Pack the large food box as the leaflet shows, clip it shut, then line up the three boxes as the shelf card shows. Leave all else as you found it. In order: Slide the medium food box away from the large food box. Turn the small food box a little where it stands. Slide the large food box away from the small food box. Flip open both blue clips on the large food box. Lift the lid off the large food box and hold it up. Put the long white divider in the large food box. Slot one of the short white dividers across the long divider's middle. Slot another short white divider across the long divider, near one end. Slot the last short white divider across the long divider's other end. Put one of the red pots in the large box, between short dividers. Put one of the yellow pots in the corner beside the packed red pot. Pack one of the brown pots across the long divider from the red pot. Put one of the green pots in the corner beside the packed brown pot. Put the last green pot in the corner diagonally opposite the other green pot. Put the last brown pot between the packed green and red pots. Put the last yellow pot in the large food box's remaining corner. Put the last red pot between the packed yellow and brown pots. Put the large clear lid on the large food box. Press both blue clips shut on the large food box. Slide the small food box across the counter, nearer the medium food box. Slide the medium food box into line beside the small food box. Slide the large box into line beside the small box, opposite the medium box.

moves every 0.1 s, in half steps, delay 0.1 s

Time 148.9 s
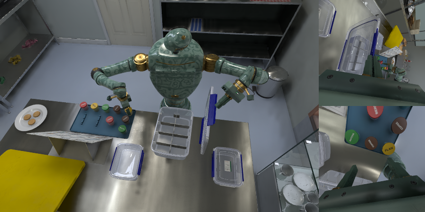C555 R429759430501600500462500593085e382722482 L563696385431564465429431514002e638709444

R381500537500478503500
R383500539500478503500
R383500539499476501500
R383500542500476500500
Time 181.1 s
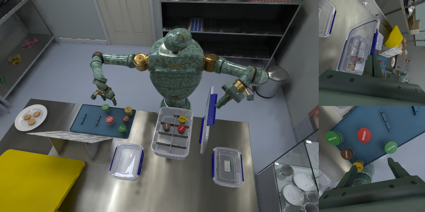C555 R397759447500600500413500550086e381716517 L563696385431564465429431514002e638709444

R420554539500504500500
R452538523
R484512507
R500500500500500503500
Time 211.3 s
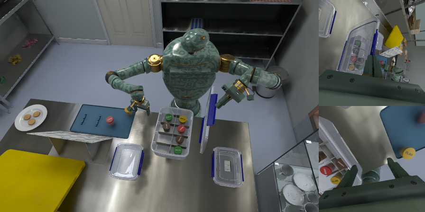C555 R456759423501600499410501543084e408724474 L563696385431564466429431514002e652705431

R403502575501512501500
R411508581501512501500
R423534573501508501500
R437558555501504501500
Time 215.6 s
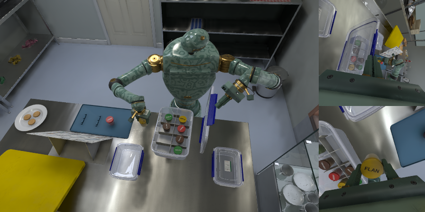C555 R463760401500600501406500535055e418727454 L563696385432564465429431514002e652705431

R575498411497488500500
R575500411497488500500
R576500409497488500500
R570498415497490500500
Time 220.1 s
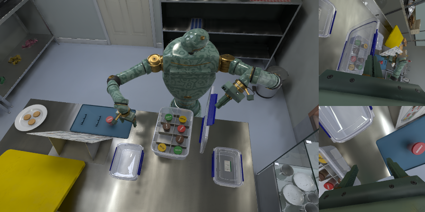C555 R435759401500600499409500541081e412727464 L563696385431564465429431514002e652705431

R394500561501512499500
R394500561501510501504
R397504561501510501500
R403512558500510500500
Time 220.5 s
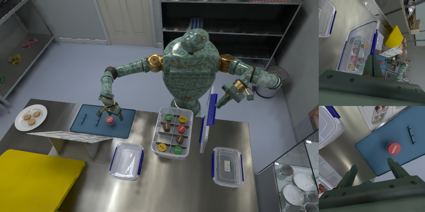C555 R412759415500600500412500548085e406724482 L563696385431564465429431514002e652705431

R408536553499508501500
R422552544500504503500
R456536527
hold
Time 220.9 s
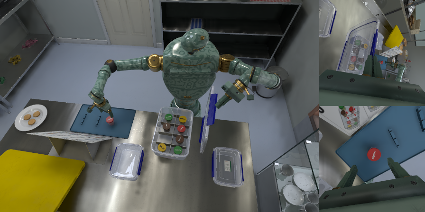C555 R394767426500600500415500552085e404721496 L563696385431564465429431514002e652705431

R500500500
hold
hold
hold
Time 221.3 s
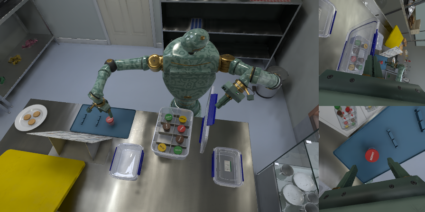C555 R393768426499600500415499552085e404720497 L563696385431564465429431514002e652705431

R501532501499500499493
R501564501499500499490
R500572503
R500566503
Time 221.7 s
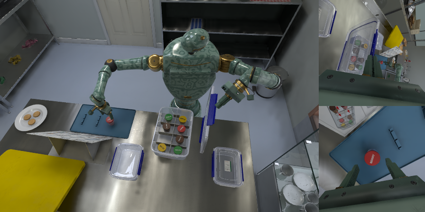C555 R394777426500600500415500552075e404721498 L563696385431564465429431514002e652705431

R499560501
R500554500
R501536501
R501516501500500500474
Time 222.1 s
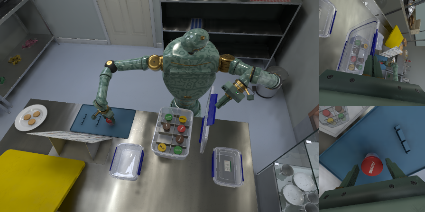C555 R394790426500600500415500552075e404723497 L563696385431564465429431514002e652705431

R500504500
hold
hold
hold
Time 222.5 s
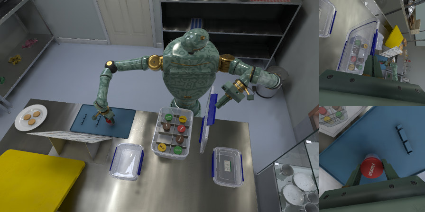C555 R394792426500600500415500552055e404723497 L563696385431564465429431514002e652705431

R499500501500502500492
hold
hold
hold
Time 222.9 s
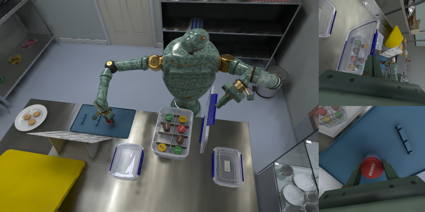C555 R394792426500600500415500553054e404723497 L563696385431564465429431514002e652705431

R500446503
R501392501
R506376500
R513384499500498500500
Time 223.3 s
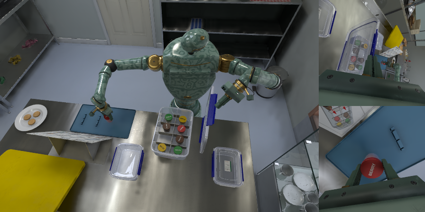C555 R394777427500600500415500553054e404721498 L563696385431564465429431514002e652705431

R535410487500496500500
R564440476501494499500
R593470466501490499500
R613490460500488500500
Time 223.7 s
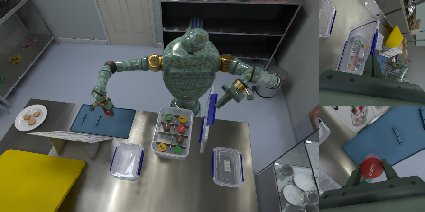C555 R404760423500600500413500550054e404721494 L563696385431564465429431514002e652705431

R619498457500488500500e511518435
R617500458500488497500
R619500457500488497500
R619500457499490499500
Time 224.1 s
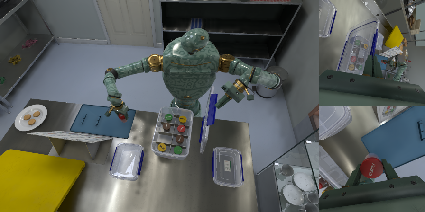C555 R429760413500600500409500541054e406726480 L563696385431564465429431514002e652705431

R617498458500490500500
R617498461500488500500
R617498458499488499500
R617500458499488499500
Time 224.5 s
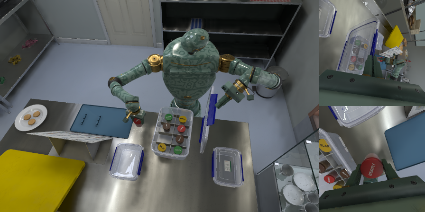C555 R456760403499600500406499533054e414728461 L563696385431564465429431514002e652705431

R619500457499488499500
R617500458499488499500
R616500460499490499500
R609498461499490499500e587506435
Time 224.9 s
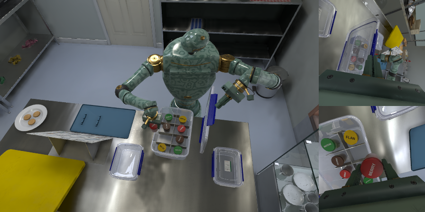C555 R482760393500600500403500525054e429727442 L563696385431564465429431514002e652705431

R566498476
R521500493499498499500
hold
hold
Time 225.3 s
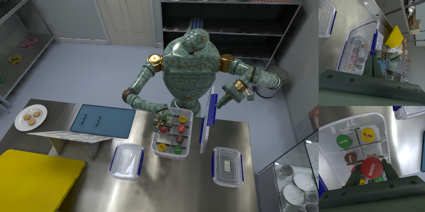C555 R494760388500600500402500521054e441728432 L563696385431564465429431514002e652705431

hold
hold
hold
hold
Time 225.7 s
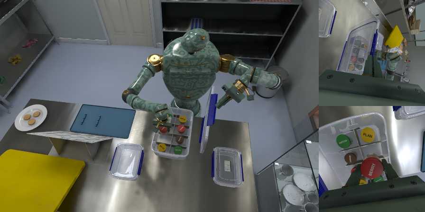C555 R493761388500600500402500521054e441728433 L563696385431564465429431514002e652705431

R500536503
R501572504
R500584506
R501580504500498500500
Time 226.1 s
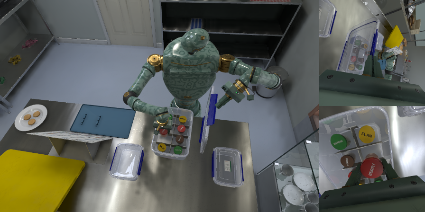C555 R493771388500600500402500521054e441734433 L563696385431564465429431514002e652705431

R501572504
R500564503
R499554501e510546516
R500540500e510536513
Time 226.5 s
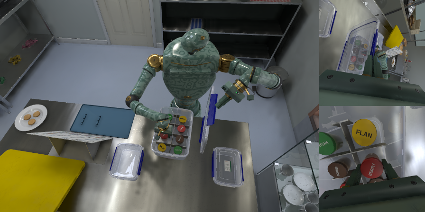C555 R494787389500600500402500520054e442747437 L563696385431564465429431514002e652705431

R500522503e504520507
R500508503500500500513
R500502500
hold
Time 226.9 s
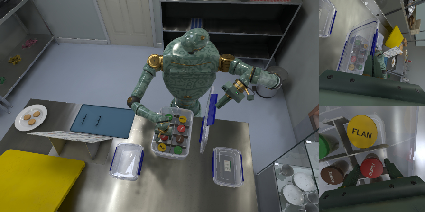C555 R493792389500600500402500520067e443752438 L563696385431564465429431514002e652705431

hold
hold
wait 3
R499448501
R499398501
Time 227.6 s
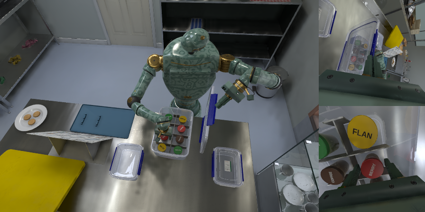C555 R494791389500600501402500520067e444752438 L563696385431564465429431514002e652705431

R499386504500504500500
R493396507503510497494
R482420513504520493500
R470444519507534490489
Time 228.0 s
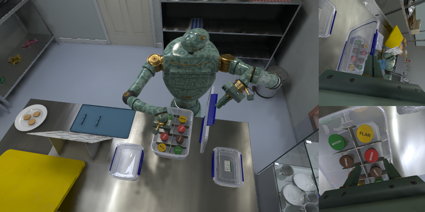C555 R492767389501600501403501526061e440735434 L563696385431564465429431514002e652705431

R459466524508544489500
R453478527510550487490
R449488529511556486500
R448492530511560483490e445500553
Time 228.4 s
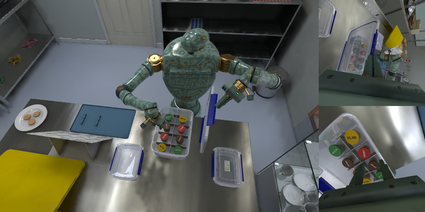C555 R483761395512599504419507558040e430727441 L563696385431564465429431514002e652705431

R448492530511560483500e447506560
R446492529513558484490
R448492527513558484500
R448494527510560484490
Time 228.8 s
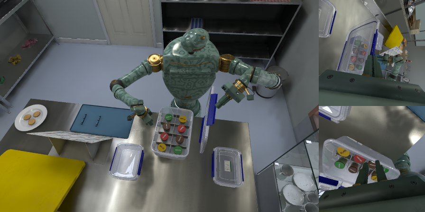C555 R471759401526596504455509589020e419727454 L563696385431564465429431514002e652705431

R446494526510558484500
R446492526513558484489
R446492526513558484500
R451494524508554486500
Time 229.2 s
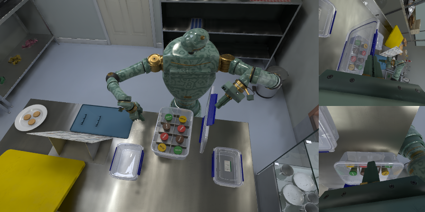C555 R460758407538593496500504600000e410726470 L563696385431564465429431514002e652705431

R470496516506532491500
R490498504503510497500
R500500500
hold
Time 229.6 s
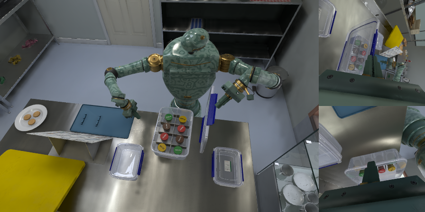C555 R454757409542590491521500598000e406724480 L563696385431564465429431514002e652705431

hold
R499498501
hold
L493498501
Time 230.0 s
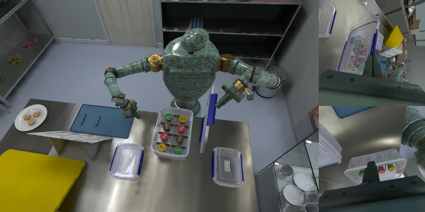C555 R454757410542591491521500598000e406724480 L563696385431564465429431514002e652705431

L453492510
L412486517
L393484520
L393484520
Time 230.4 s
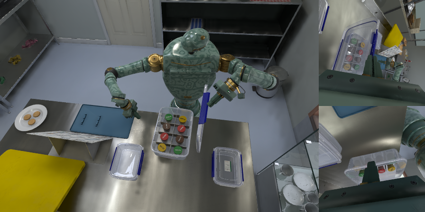C555 R454757410541591492521500598000e406724480 L550695387432564465428431513002e646702427

L395486520500500503500
L397484522
L394484522
L394484522
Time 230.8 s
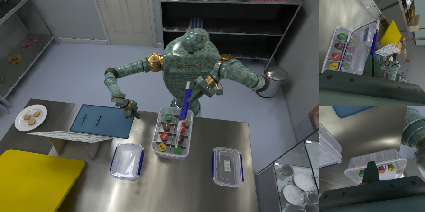C555 R454757409541591492521500598000e406724480 L527692392431564466429431513002e628696420

L395484520499502504500
L400484519
L410490517499500501500
L422494516
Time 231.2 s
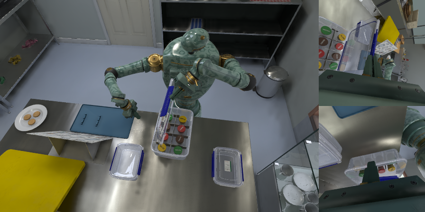C555 R454757409541591492521500598000e406724480 L504689397431564466429430514002e608690418

L434498513500500500500
L442500510499500499500
L445502510499500499500
L451508510499500499500
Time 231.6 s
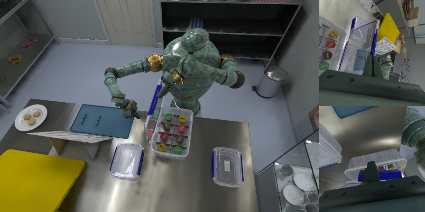C555 R454757409541591492521500598000e406724480 L489690399432565466428432514002e593686420

L463522509
L480536506
L492548503
L499556501
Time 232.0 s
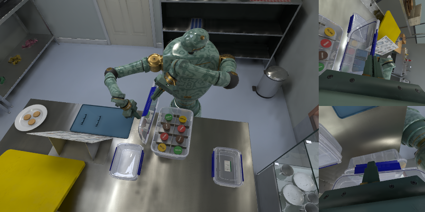C555 R454757410542591492521500598000e406724480 L482696401432565465428432514002e586688421

L504556501
L510550501
L531536497
L551520491501500501500
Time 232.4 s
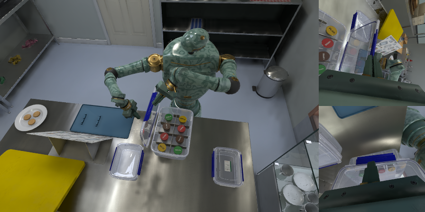C555 R454757409542591492521500598000e406724480 L483708401432565465428432514002e588695417

L564512490501500504500
L572514490
L576520488501500501500
L579528488503500503500
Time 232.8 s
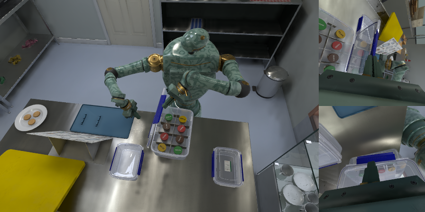C555 R454757409542591492521500598000e406724480 L498711398430563465430430514002e602700414

L582538488503502503500
L583548487501502501500
L583558487501502501500
L582568488500502503500
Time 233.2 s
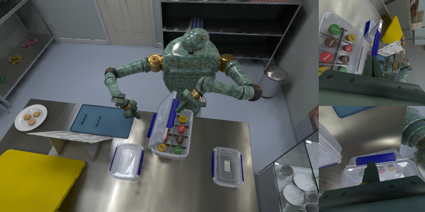C555 R454757409542591492521500598000e406724480 L517720394428560466433427513002e622709414

L575574490501500504500
L566578490503500503500
L555574490501500501500
L530544496
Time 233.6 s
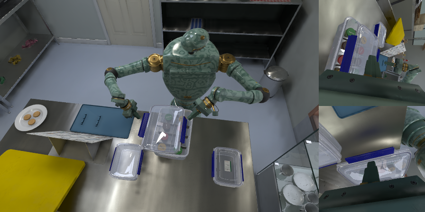C555 R454757410542591492521500598000e406724480 L533736391426558467435425512000e640724421

L508514500500500500500
hold
hold
hold
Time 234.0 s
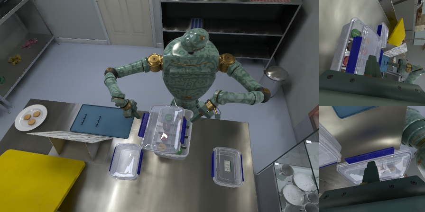C555 R454757410542591491521500598000e406724480 L535740391426558466435425513000e644728423

hold
hold
hold
hold
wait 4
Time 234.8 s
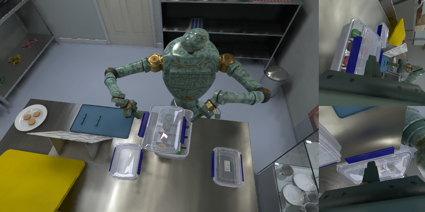C555 R454757410542591492521500598000e406724480 L535740391426558466435425512000e644728423

hold
hold
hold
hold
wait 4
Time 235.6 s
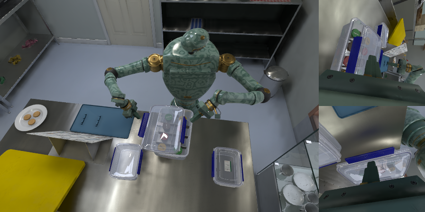C555 R454757410542591492521500598000e406724480 L535740391426558466435425512000e644728423

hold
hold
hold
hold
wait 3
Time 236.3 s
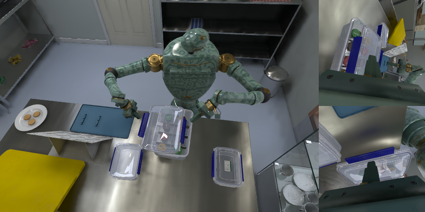C555 R454757410542591492521500598000e406724480 L535740391426558466435425512000e644728423

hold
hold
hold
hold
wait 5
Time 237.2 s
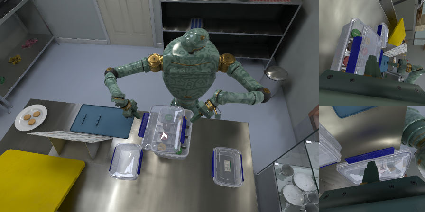C555 R454757410542591492521500598000e406724480 L535740391426558466435425512000e644728423

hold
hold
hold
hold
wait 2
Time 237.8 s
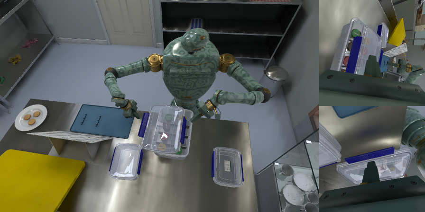C555 R454757410542591492521500598000e406724480 L535740391426558466435425512000e644728423

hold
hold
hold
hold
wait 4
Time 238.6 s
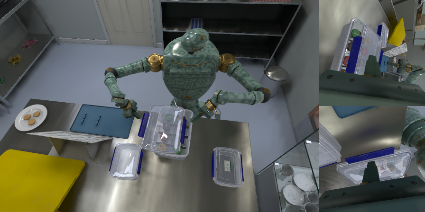C555 R454757410542591492521500598000e406724480 L535740391426558466435425512000e644728423

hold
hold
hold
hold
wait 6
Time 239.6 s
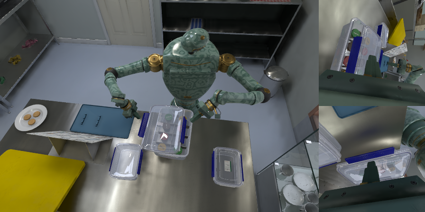C555 R454757410542591492521500598000e406724480 L535740391426558466435425512000e644728423

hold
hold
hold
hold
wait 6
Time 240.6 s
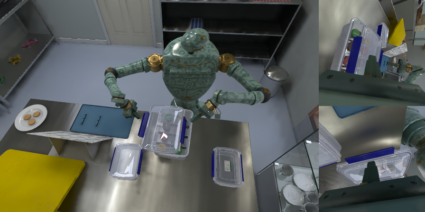C555 R454757410542591492521500598000e406724480 L535740391426558466435425512000e644728423

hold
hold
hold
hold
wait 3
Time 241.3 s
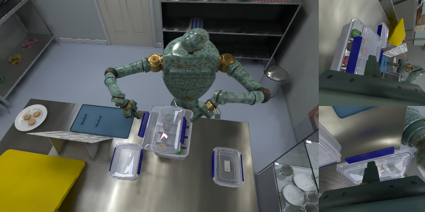C555 R454757410542591492521500598000e406724480 L535740391426558466435425512000e644728423

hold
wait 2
R527510493 L504508507501500516510
R554520483 L507516513504500530521
R564524478 L510520513507500535500
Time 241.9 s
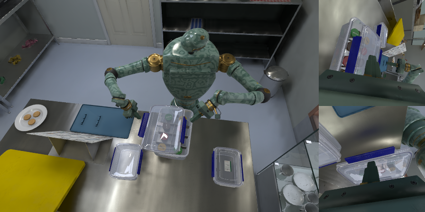C555 R456758409542591491521500598000e407725478 L535741391423555467439422512003e645730425

R558526481 L510520513507502535510
R541530490 L509518514506502534500
R524530496 L509518514504500533509
R514528497 L507522513504500530500
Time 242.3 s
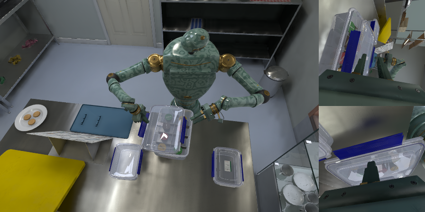C555 R468765405541591492521499598000e410729470 L537745394411535470461408508031e652744433

R507526499 L503524511504500524500
R503520500 L500528508503500517500
R501514501 L496532507501500513500
R501512501 L492534506e496516507
